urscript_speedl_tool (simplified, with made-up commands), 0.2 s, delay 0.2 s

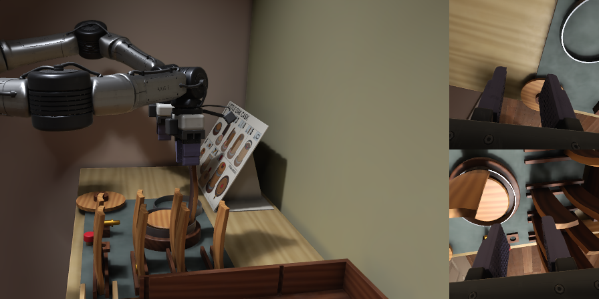R -67 310 1022, 6 99 -13, 37 -14 -92, 40. L -164 338 1364, -3 99 13, 23 14 -96, 40. Base. Camera 548, 2 27 96, 100 -6 0

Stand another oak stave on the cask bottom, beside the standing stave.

right: speedl(in_tool([0.001, 0.085, 0.039, 0.00, -0.28, 1.99]), a=5)
right: rq_move(147)
left: speedl(in_tool([0.000, 0.000, 0.000, 0.00, 0.00, 0.00]), a=5)
left: rq_move(147)
set_base([0.000, 0.000, 0.00])
